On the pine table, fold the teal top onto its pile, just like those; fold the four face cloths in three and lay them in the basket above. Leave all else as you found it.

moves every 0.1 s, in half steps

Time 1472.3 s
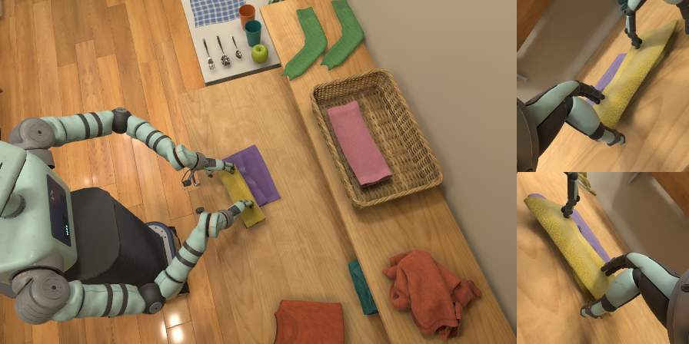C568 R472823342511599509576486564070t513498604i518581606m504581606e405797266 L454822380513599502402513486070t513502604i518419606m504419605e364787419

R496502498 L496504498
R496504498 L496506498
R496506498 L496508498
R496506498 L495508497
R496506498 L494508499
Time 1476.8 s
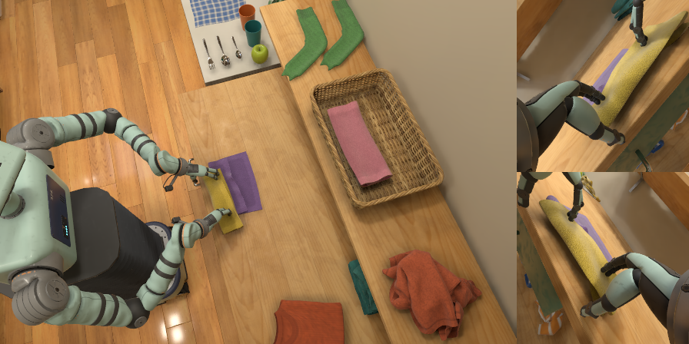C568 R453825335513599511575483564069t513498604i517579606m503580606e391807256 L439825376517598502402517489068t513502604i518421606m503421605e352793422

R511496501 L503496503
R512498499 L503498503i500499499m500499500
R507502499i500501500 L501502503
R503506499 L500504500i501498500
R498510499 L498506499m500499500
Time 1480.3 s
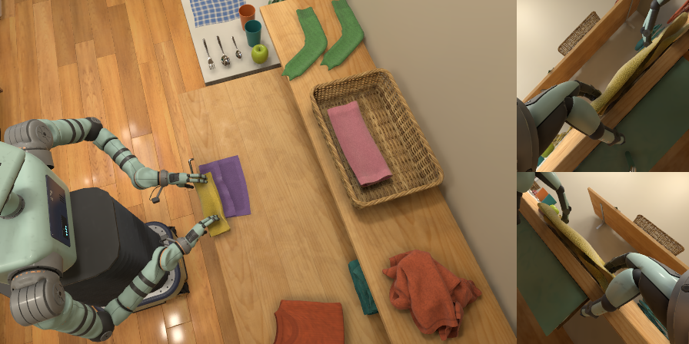C568 R443833332551574543557433548070t513498604i518581606m504580605e361815247 L430832374567574505426567494070t513502604i518419605m503419605e329803420

R492506498513500486500 L492508498502500481500
R491506500513500486500m500499500 L492508498502500481500
R492506498514500484500i500497500 L493506497502500481500
R492506498514500484500 L493506497500500480500i500504501m500503500
R492504498511500485500m499500500 L493506497500500480500
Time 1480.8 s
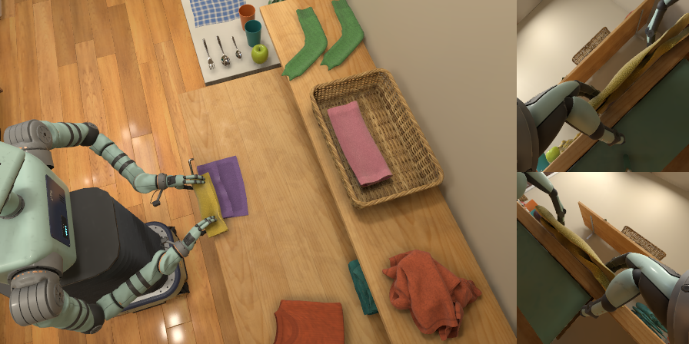C568 R442834333560561551546421539070t513498604i518580605m504580605e351817252 L429834373579561506439579495070t513502604i518419606m503419605e325807416

R492504498511500485500 L493508497502500481500
R494504499513500486500 L494506495501500483500
R494504499512500488500 L494506495501502483500i500504500
R493504501510500487500 L493504497501500483500
R494504499509500489500 L495504497500500485500i500504500
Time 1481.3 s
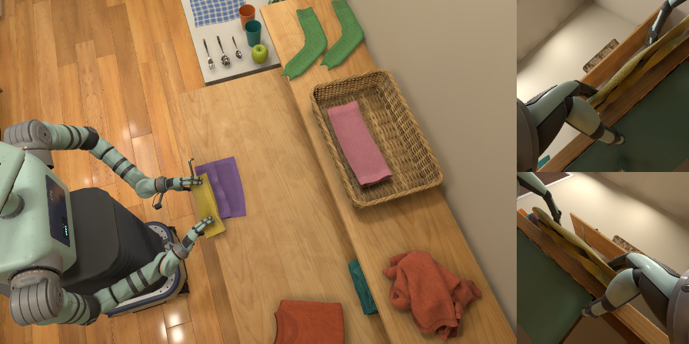C568 R440835333567547557536412530070t513498604i518580605m503580605e347817259 L428835373588547507453588496070t513502604i518419605m503419605e324808413

R494502499509500491500 L495504496501500487500
R496502498507502490500 L497504497501500489500m500503500
L497502497501500494500
R498498499 Lm500504501
Rm501500501
hold
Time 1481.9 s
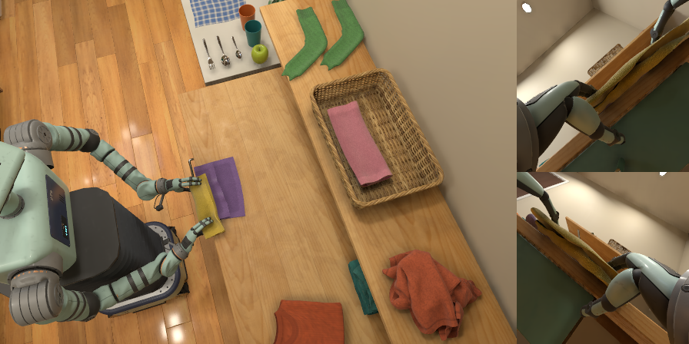C568 R440836333570541558531409526070t513498604i518580605m503581606e346817262 L427835372591541507459591497070t513502604i517419605m503419606e325809411

Rt500503500i500495500m500497500 L498498499t500497500i500506500m500504500
R499494502503498499500t500509500i500491500m500491499 L501494498501502498500t500491500i500510500m500508499
R501490503t500513500i500487500m500489499 L501492498t500488500i500513500m500511499
R501490503501500498500t500512500i500487500m500488500 L501492498499500497500t500488500i500499500m500512500
R500492500502500496500t500512500i500487500m500488500 L501494498499500497500t500489500m500512500
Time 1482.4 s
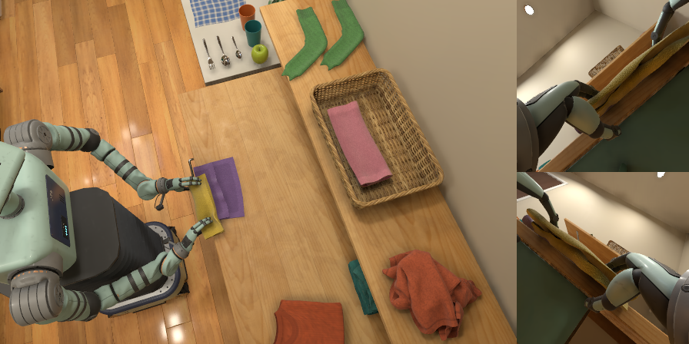C568 R440834334570539560530408525046t513511604i518571605m504569605e346817262 L428834372592539507461592497051t513489605i517424605m503427606e326809411

R498494499t500501500i500498500m500499500 L499494497499500497500t500499500i500502500m500503500
R498494499501500498500t500508499i500493499m500497499 L499494497501500498500t500497499i500509500
R498494499502500496500t500502500i500501500m500495500 L499494497502500496500t499500500i500503500
R497494501503500497500t500503500m500495500 L500492500t500497500i500505500m501501499
R497494501t500501500i500501500m500495500 L500492500499500497500t500497500i500510500
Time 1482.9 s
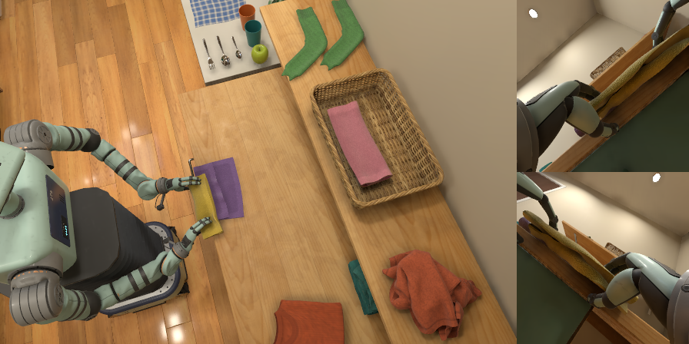C568 R440833334571536560528407523038t513517604i518570605m504565605e346817262 L428833372593537507463593497045t513485604i517428605m503428605e326809411

R498492499501500498500t500504500i500496500m500498500 L499492497500500496500t500497500i500513500
R498492499502500496500t501513497i500489499m500496499 L499494497i500502500m500502500
R498492499t500501500i500496500m500497500 L500494500501500498500t501488498i500506499m500506500
R497494501503500499500t500497501i500495500 L500494500499500497500t500499500i500505500m500505500
R497496501503500497500t500503500i500496500m500497500 L498496499500500496500m500505500
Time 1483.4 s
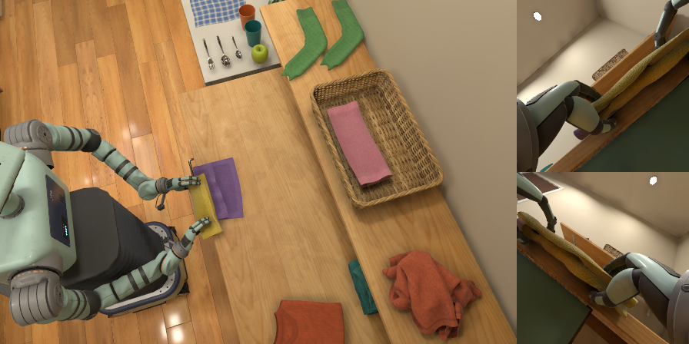C568 R440831334572534561526406522029t513520604i518563605m504561605e346817263 L429831372594534507466594497032t513479604i517436605m504433605e327809411

R498498499t501514496i500490498m500495498 Lm500504500
R496498498502500496500t501516496i500490498m500494498 L496498498501500498500m500504501
Rt500507498i500494499m500496499 L496498498502500496500m500504500
R496500498501500498500t500499501i500498500m500498500 Lt500495499i500505499m500501499
Rt499497501i500499500 Lt501485497i500511498m500504499
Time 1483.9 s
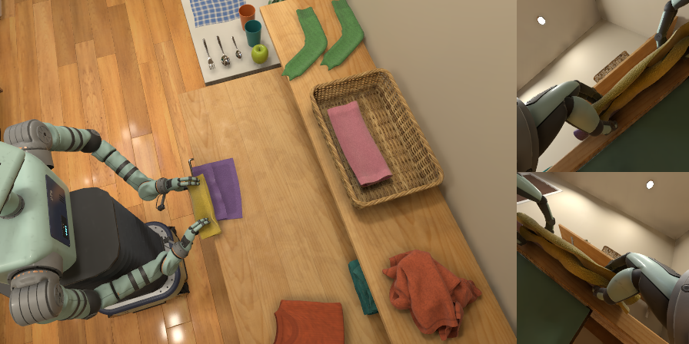C568 R440832334572531561524405520015t514531602i518559605m503558605e346817263 L428831372595531507469595498029t513480604i517438605m504436605e327809411

Rt499496501m500499500 Lt500499500i500502500m500501500
Rt500497501i500499500 Lt501494499i500507499m500505500
Rt500497501m500499500 Lt500509501i500498500m500502500
Ri500500501 Lt500507501
Rt500498501
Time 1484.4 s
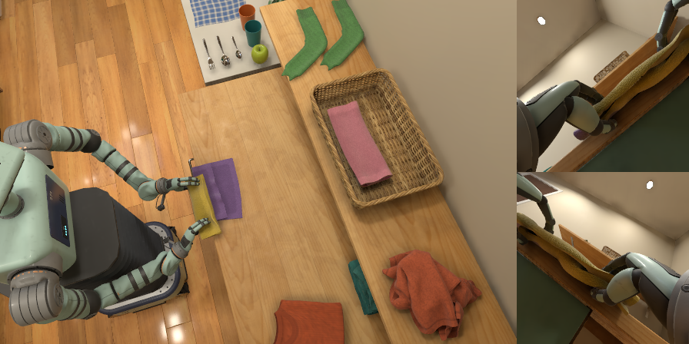C568 R439832334572531561524405520019t513526604i518559605m503558605e346817263 L428831372595531507469595498028t513479604i517439605m504439605e327809411

L501498498498500499500
Ri500500499 Li501500500m499502500
Rt500503499i500497499m500497500 Lt500496500i500503500m500504500
R500496500503500499500t501511497i500492498m500495499 L500496500501500498500t500495500i500504500m500505500
R500494500t502519494i499487497m500492498 L500494500502500496500i500504500m500505500
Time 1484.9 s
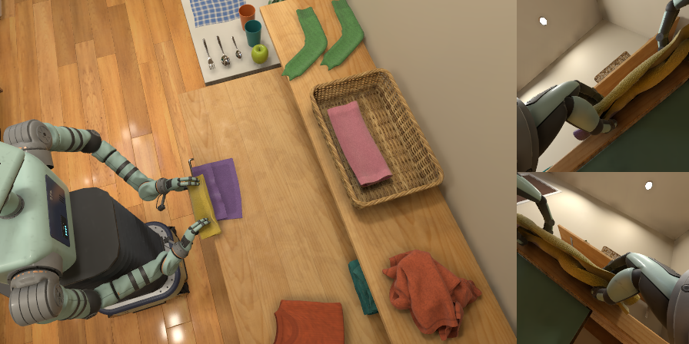C568 R440831334573530562523405519013t513531603i518557605m503556605e346817264 L428831372595530507470595498025t513478604i518440605m503441606e327809410

R498494499502500496500t502520492i499485495m500492497 L500494500502500496500t500496500i500504500m500506500
R498494499502500496500m500492497 L500494500500500496500t500496500i500505500m500506500
Ri500486496 L501494498500500496500i500505500m500506499
R499496497503500499500 L501494498500500496500t500497500i500505500m500507499
Rt502514494m501492498 Lt500496500i500506500m500507499
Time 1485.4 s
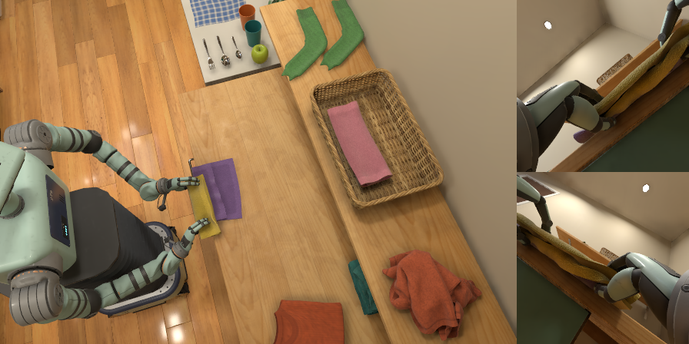C568 R440831334573528562521404518007t513535602i518556605m503554604e347817264 L429830372596526507474596498018t513475605i518444606m503445606e328810410

R498496499i499485495 Lt500495500i500506500m500507499
Rt502515493 Lt500495500i500507500m500503499
Ri499485495m500492497 Lt500494499i500509499
Lt500496499i500508498m500504498
Lt501487496i499511496m501508497
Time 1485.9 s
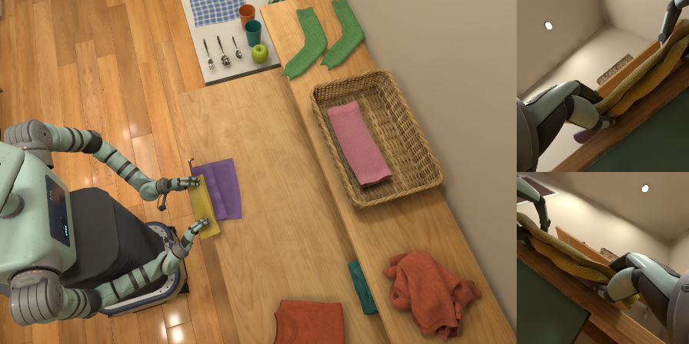C568 R440830334573528562521404518006t513535602i517555605m504553605e347817264 L429830372596526507474597498014t513474605i518448607m503446607e328810410

Lt502478492i499517494m501511496
Rt502516493i500485495 Lt503473489i498520492m501513495
hold
hold
Ri500484495m500492497 Li503519492
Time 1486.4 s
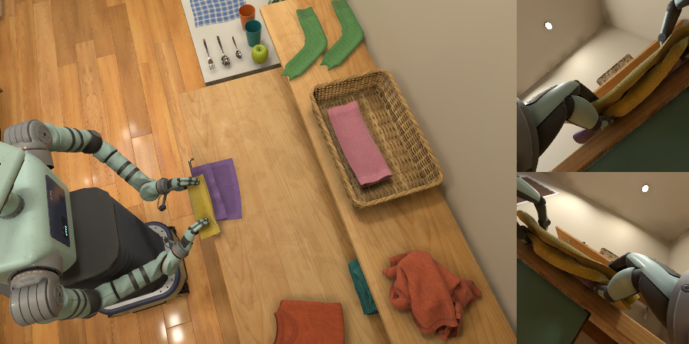C568 R440830334573528562521404518006t513535602i517556605m503553605e347817264 L429830372596526507474597498010t510471604i513449606m504448606e328810410

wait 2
Rm501491496
Ri499484494
L498498499
R498494499 L498496499
R498490499 L496492498
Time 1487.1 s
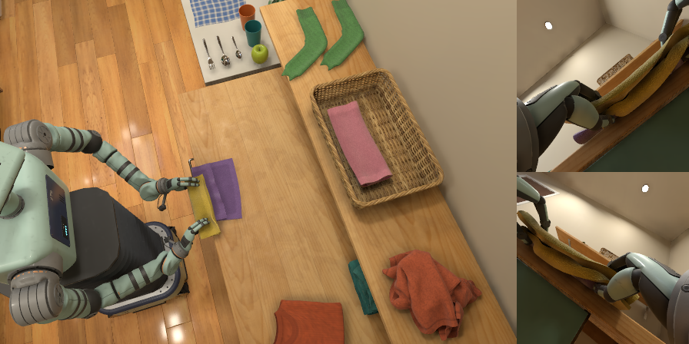C568 R440830334573528562521404518006t514535602i518555605m504553605e346817264 L429830372596526507474597498009t513471605i519450606m504448606e328810410

R498486499 L496488498
R496482498499500502500t501517493 L496486498499500502500
R496480498498500504500 L496482498500500504500
R500478500498500504500 L498478499500500504500
R502474501499500506500t501517492 L500474500497500505500
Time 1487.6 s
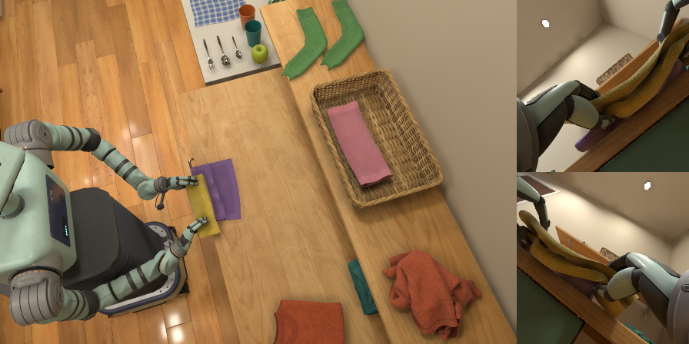C568 R439826334572530562524405519006t514535602i518555605m504553605e345817262 L428826372596529507471596497009t513471605i520451606m504449607e326809412

R502470501498500508500 L502470501497500507500
R503468499498500508500 L502468501498500508500e499490517
R504468500498500508500 L504468502498500510500e501492516
R504470500498500510500 L504470500498500510500e499494511
R504472500498500510500 L504474500498500508500
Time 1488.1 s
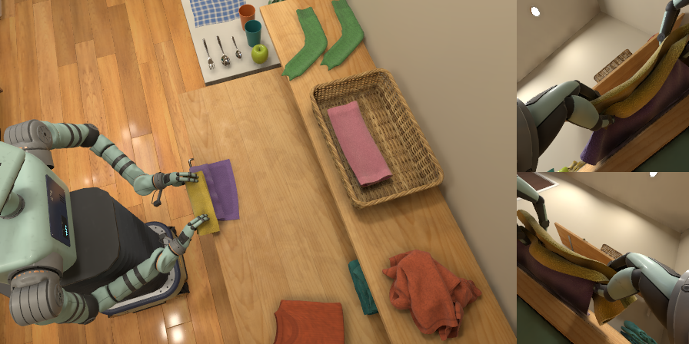C568 R441819334569538561532408521006t514535602i518555605m504553605e345817259 L429819372592538506463593495009t513472605i520451606m504449606e325807416

R504474500498500508500 L505474503497500507500t502475489
R504476502498500508500 L505476503497500507500
R504478502498500508500 L504478500498500508500
R504484502497500505500 L504482500499500506500
R501490498
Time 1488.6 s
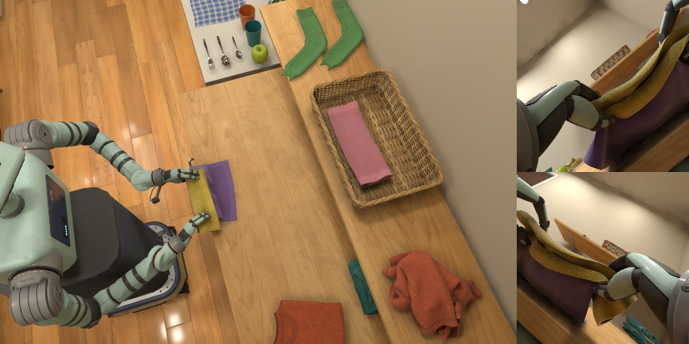C568 R442814335566544560539411523006t514535603i518555605m504552605e348817256 L431814373590544505456590493009t513472605i520451606m504449606e325806417

R499494497 L498496499
L496496498500500500500
hold
L498498499
hold
hold
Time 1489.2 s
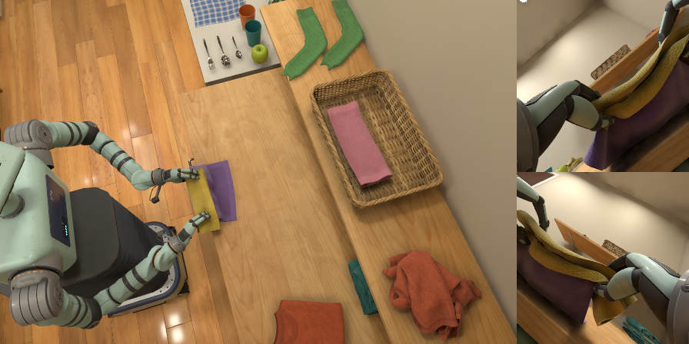C568 R442813335566545560539411523006t514535603i518555605m504552605e349817256 L431814373589545505456589493009t513472605i520451606m504449606e325806417

L498498499
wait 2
R502488501500500504500 L504488502498500504500
R506476501498500508500 L508478502497500507500
R511472501496500509500 L508470502498500510500t503474489
R510470502496500509500 L510468502498500510500
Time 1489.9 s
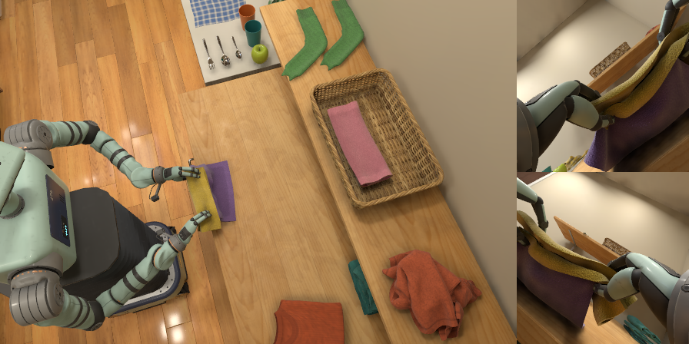C568 R444810335564549559544414525006t514535603i518555605m504552605e352817254 L432810373587549504451587491009t513472605i520451606m504449606e326805418

R510468502498500510500 L512468503498500510500
R513466501498500510500 L514466504498500510500
R516466503498500510500 L516466503498500510500
R517466506497500512500 L518466504497500512500e532486512
R520466505496502514500 L517464506497500512500e535482514
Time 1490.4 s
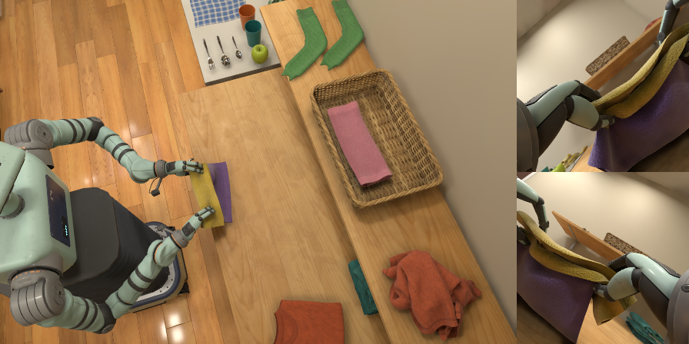C568 R448802336558557558552419527006t514534603i518554605m504552605e363816252 L437802374581558503443581489009t513472605i520452606m504450606e333803420

R522464506497502512500 L519466507496500514500e534482511
R522464506497500512500 L523466506496500514500e536482508
R522466506497500512500 L523466506497500512500e538482509
R522468506497500512500 L522466506498500510500e538480509
R523470506498500510500 L522468506498500510500e536480508
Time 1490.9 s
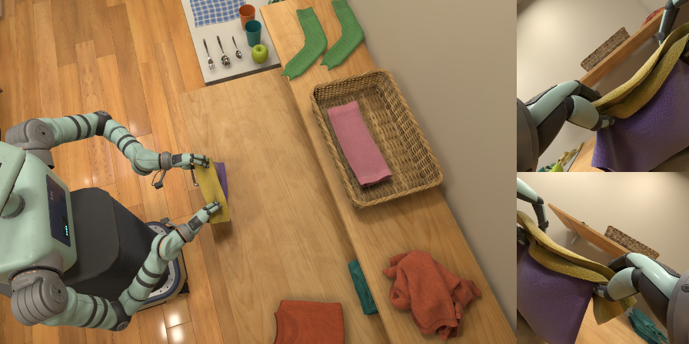C568 R454794338551565556562427529006t513534603i518554605m504552605e376813255 L443794376574567501434574487009t513473605i520452605m504450606e342798423

R522470506496500509500 L522468506496500509500e533480504
R520470505497500507500 L521470507496498509500e531480503
R520472505498500508500 L519474507498498508500e529482504
R518476504498500508500 L517476506499500506500
R515478505 L515476505497500505500
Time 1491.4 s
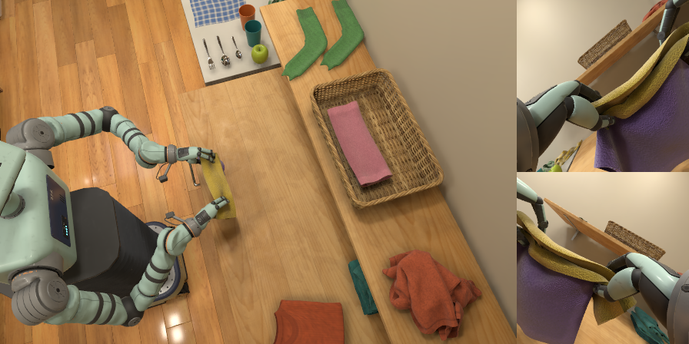C568 R460787340545571554567433531006t513534603i518554605m504552604e386809258 L449787378569573499428568485009t513473605i520453605m504450606e350793424

R514480504498500504500 L514478502497500505500i497516493
R506486501 L506486501
R500492500 Lm500510496
Rt502519491
L498496499
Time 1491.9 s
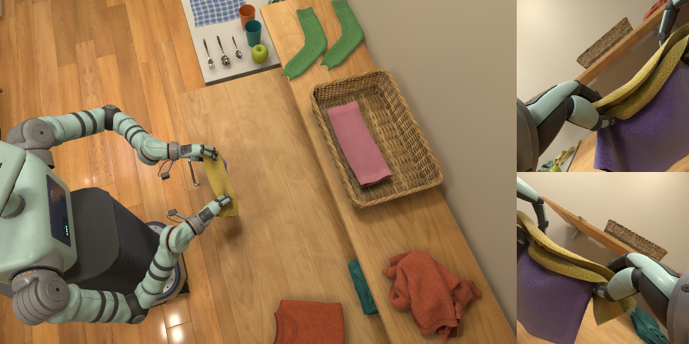C568 R463785340544572554568434532006t513534603i518553605m504551604e389808259 L451785379567574498426566484009t512473605i519453605m504451606e353791425

hold
hold
hold
Lt503472488
hold
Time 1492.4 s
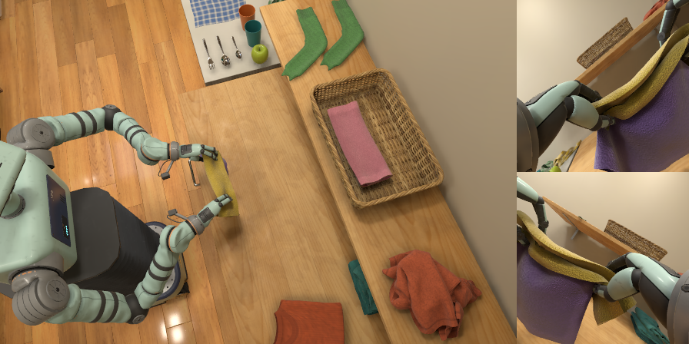C568 R463785340544572554568434532006t513534603i518553605m504551604e389808259 L451785379567574498426566484009t512473605i519453605m504451606e353791425

hold
hold
hold
hold
hold
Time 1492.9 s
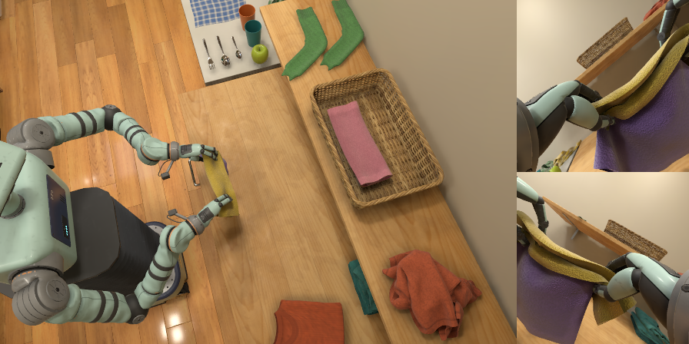C568 R462785340544572554568434532006t513534603i518553605m504551604e389808259 L451785379567574498427566484008t512473605i519453605m504451606e353791425

R497476497 L496476498
R496454494 L495454496
R494444493 L494444495
R494440495 L495440496e527476504
R495434496 L496434494501500498500e529474504
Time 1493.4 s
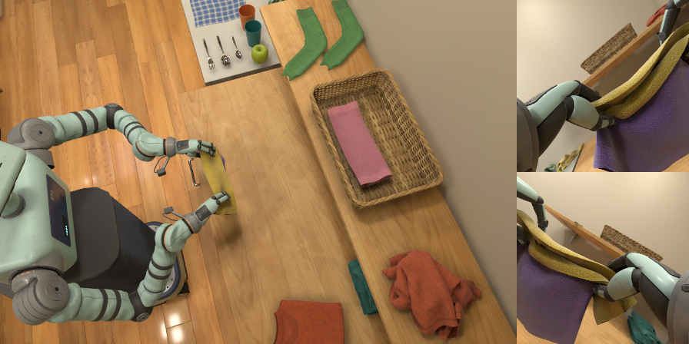C568 R462774339544572554568434532006t513534603i518553605m504551604e394805262 L450774378567574498426566484008t512473605i519453605m504451606e357787425

R495430496501500498500 L495430496e531474499
R494426495 L494426495501500498500e532474497
R494420495502502496500 L494422495501500498500e535470496
R494416495 L494416495501500498500e537466495
R493414497502500496500e547456522 L494414495502500496500i498517493e540462494
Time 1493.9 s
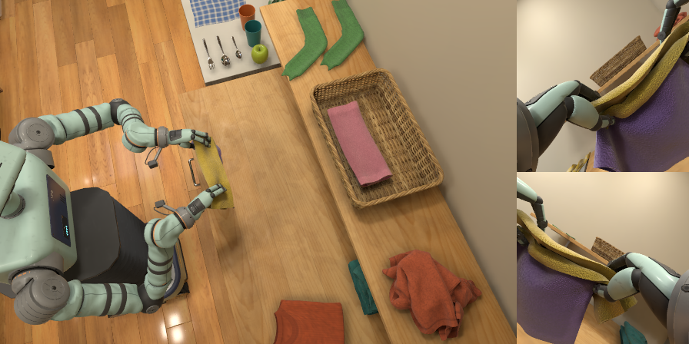C568 R461754338546571554567433531006t513534603i518554605m504551604e404797268 L450754377568573499428567485009t512473605i519452605m504451606e367779424

R495412497500500496500 L495410497502500496500e540456494
R495406497501500494500 L495406497502500496500e541452492
R495402497503500493500 L495402497501500494500e539448492
R493400497503500493500 L492400498502500490500e536446493
R493398497502500490500 L493400497502500490500e535442492
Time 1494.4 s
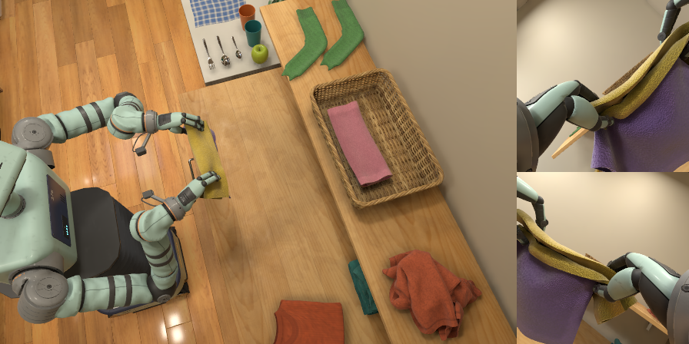C568 R460728338549567555564429530006t513534603i518554605m504552604e417782275 L449729376572569500431571486008t510473605i514452606m504451606e377766422

R492398498503500488500 L495398497502500490500e531440490
R495400497505500489500 L495400497503500488500e527438490
R495404497504500491500 L494404499503498488500
R496410498502500492500 L494410499502498490500m500511495
R498412499502500492500 L496412498503500493500i502518492
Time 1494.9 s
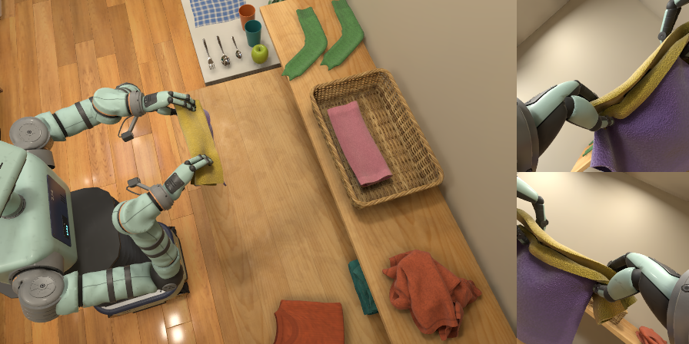C568 R460702338555562557557423529006t514534603i518554605m504552605e426762281 L448702376578562502438578487009t510472605i514452606m504450606e385749419

R500418500503500493500 L500418500503500493500
R502424501503500493500 L504424502502500492500
R506430501503502493500 L506430501501500494500
R508434502503502493500 L508434502501500494500i496517492
R508438502503500495500 L510438502501500494500
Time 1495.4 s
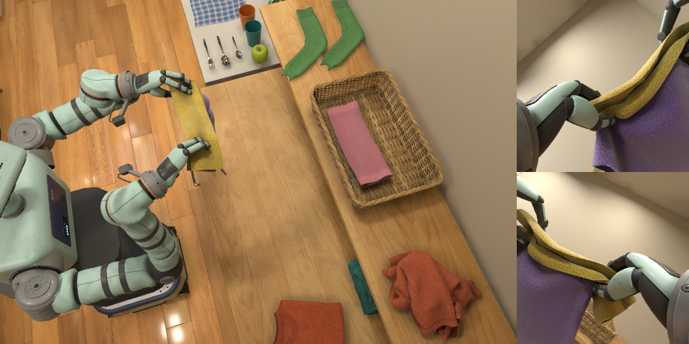C568 R462682339559557557553419527006t514534603i518554605m504552605e429745284 L450682377581558503442581489008t513473605i521453606m504450606e388735415

R508442502503500495500 L509442504503500495500
R510448502503500495500 L508448502503500495500
R508454502 L508454502
R504472500 L504472502
R498490499501500498500
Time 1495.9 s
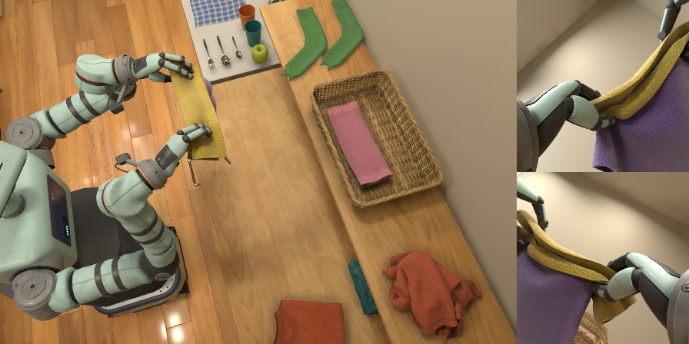C568 R465670339560555558551418526006t514534603i518554605m504552605e429734285 L453670378583556503444582489008t513472605i520453606m504450606e389726412

hold
L496496498501500498500
L496496498
R496496498
hold
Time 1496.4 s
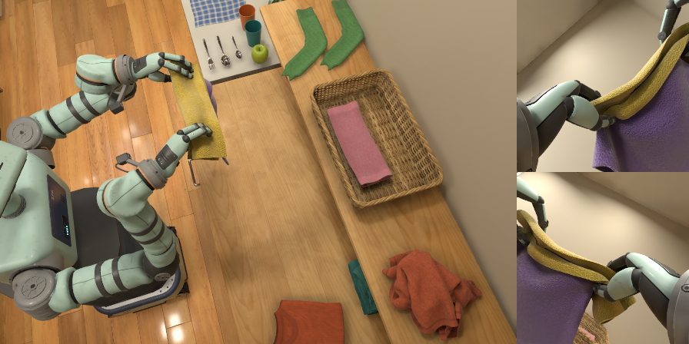C568 R465670339560555558550417526006t514534603i518554605m504552605e429735285 L453670378583556504445583490008t513472605i520453606m504450606e389726413

L495496497
hold
hold
hold
hold
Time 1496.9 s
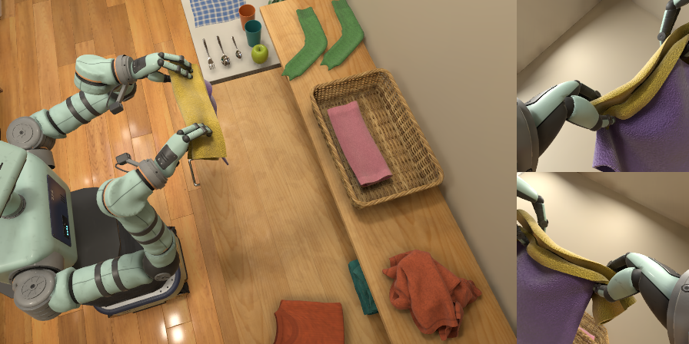C568 R465670339560555558550417526006t514534603i518554605m504552605e429735285 L453670378583556504445583490008t513472605i520453606m504450606e389726412

hold
B501500500
B503499500
B505498500
B506498500
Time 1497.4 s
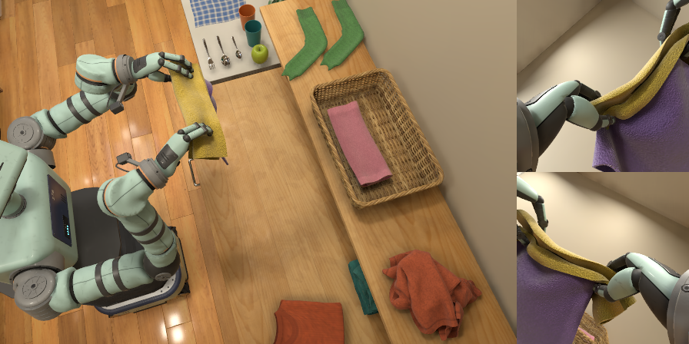C568 R465670339560555558550417526006t514534603i518554605m504552605e430735285 L454670378583556504445583489008t513472605i520453606m504450606e390726412

R499498497 L501498498 B507498500
B508498500
B509498500
B510498500
B510497499
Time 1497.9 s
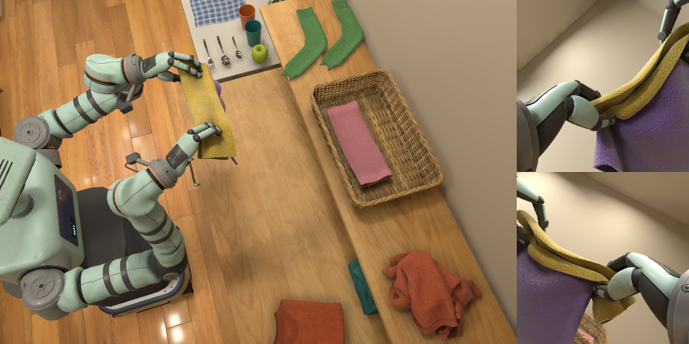C568 R470670340560555558550417526006t514534603i518554605m504552605e435735285 L459670378583556504445583490008t513472605i520453606m504450606e394726413

B509497499
B509498500
L495496497 B509498500
B509497500
B508498500
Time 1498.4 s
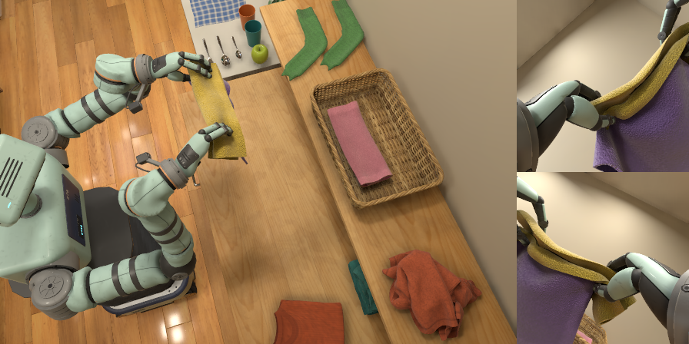C568 R476670339560555558550417526006t514534603i518554605m504552605e440735285 L464670378583556503445583490008t513472605i520453606m504450606e400726413

B506498500
B505499500
B504499500
hold
hold
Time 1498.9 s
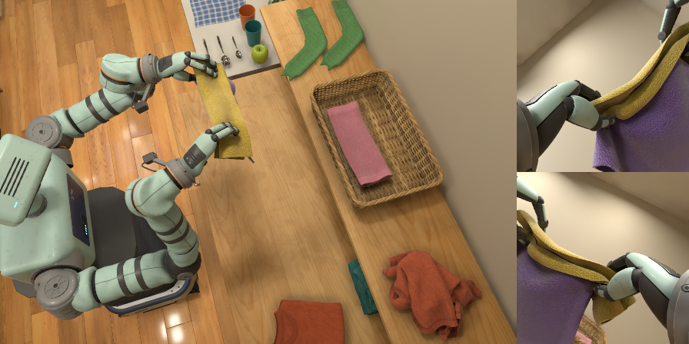C568 R478670339560555558550418526006t514534603i518554605m504552605e442735285 L467670378583556503445583490008t513472605i520453606m504450606e402726413

B501500500
B503499500
B504499500
B505499500
B507498500
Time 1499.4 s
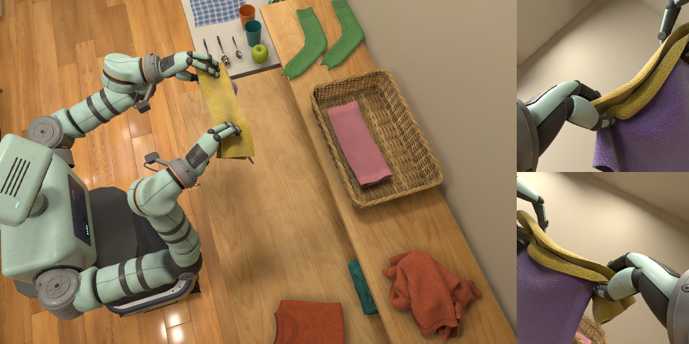C568 R479670340560555558550417526006t513535603i518554605m504552605e444735285 L468670378583556503445583490008t513472605i520453606m504450606e404726413

B508497500
B508498500
B509498500
B510497500
B510497500
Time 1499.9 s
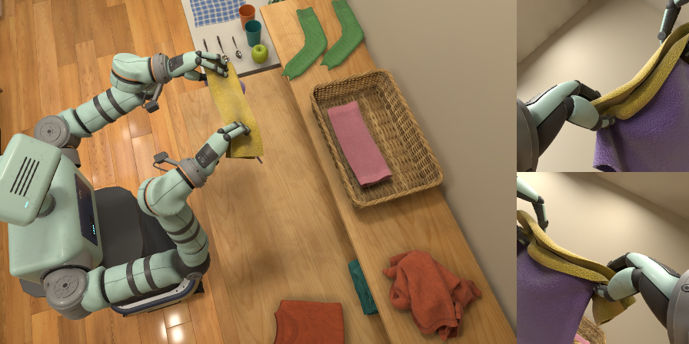C568 R485670340560555558550417526006t513535603i518554605m504552605e449735285 L473670378583556503445583490008t513472605i520453606m504450606e409726413

B510498499
B509498499
B508497500
B508497500
B507498500
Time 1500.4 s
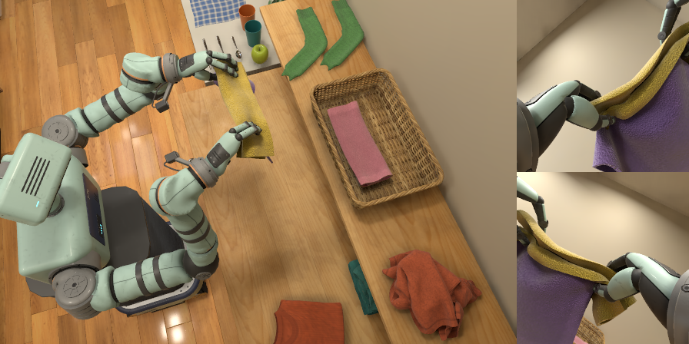C568 R490670339560555558550417526006t513535603i518554605m504552605e454735285 L479670378583556503445583490008t513472605i520453606m504450606e414726413

B506499500
B504499500
B502499500
B501500500
B507498500
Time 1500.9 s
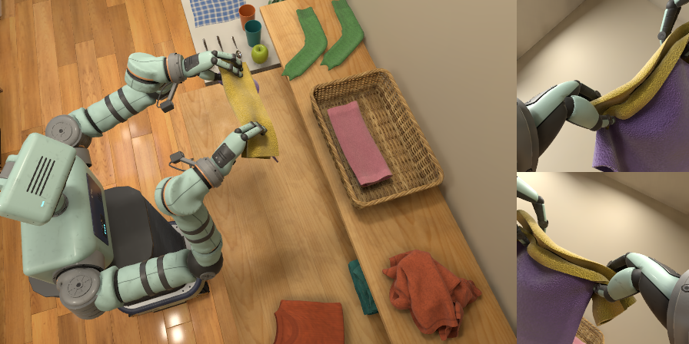C568 R492670340560555558550418526006t513535603i518554605m504552605e456735285 L481670378583556503445583490008t513472605i520453606m504450606e416726413

B519495500
B532492499
L521506498500500500500 B542489499
B548487499
B549486499
